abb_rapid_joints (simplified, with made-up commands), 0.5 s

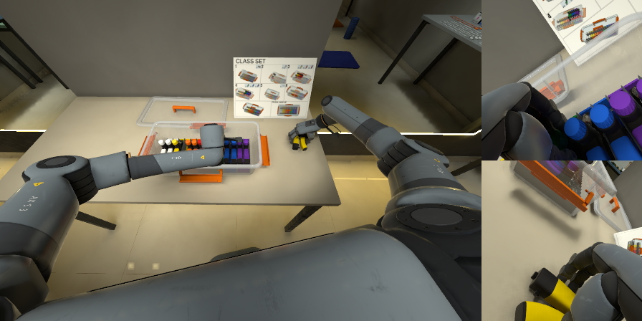R joints 36 56 -40 56 107 -63 -81, 592 -416 22, 4 -2 -100, 40 92 0, 52, tips 16 11 124, 27 80 125, 6 78 124, -13 41 58. L joints 62 33 -87 92 22 -63 91, 608 -24 85, 8 -1 -100, -99 8 -8, 16, tips 16 -30 123, 25 -62 125, 6 -61 125, -14 -43 56. Torso joints 678. Base. Camera 119 -15 660, 55 -11 -83, -20 -98 0
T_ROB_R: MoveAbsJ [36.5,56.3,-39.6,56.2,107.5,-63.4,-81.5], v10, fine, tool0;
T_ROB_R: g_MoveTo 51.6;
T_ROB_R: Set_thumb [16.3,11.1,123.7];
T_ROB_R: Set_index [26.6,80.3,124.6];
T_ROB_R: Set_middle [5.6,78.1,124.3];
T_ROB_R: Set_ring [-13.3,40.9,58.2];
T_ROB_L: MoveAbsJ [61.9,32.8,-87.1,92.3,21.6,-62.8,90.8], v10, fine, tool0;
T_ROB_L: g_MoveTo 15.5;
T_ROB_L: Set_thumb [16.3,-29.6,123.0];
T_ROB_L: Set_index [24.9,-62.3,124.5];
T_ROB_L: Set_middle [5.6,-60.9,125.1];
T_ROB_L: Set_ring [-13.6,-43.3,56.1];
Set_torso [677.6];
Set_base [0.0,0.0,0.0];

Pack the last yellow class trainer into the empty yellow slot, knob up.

T_ROB_R: MoveAbsJ [35.6,62.3,-38.6,65.1,108.5,-64.3,-75.8], v100, fine, tool0;
T_ROB_R: g_MoveTo 36.8;
T_ROB_R: Set_thumb [19.6,44.1,116.8];
T_ROB_R: Set_index [24.7,62.7,121.7];
T_ROB_R: Set_middle [5.6,61.1,119.4];
T_ROB_R: Set_ring [-13.2,41.3,57.3];
T_ROB_L: MoveAbsJ [62.0,32.9,-87.0,92.8,21.6,-63.4,90.9], v10, fine, tool0;
T_ROB_L: g_MoveTo 27.7;
T_ROB_L: Set_thumb [16.1,-21.9,123.1];
T_ROB_L: Set_index [25.6,-70.1,124.7];
T_ROB_L: Set_middle [5.6,-70.3,125.0];
T_ROB_L: Set_ring [-13.6,-42.3,58.1];
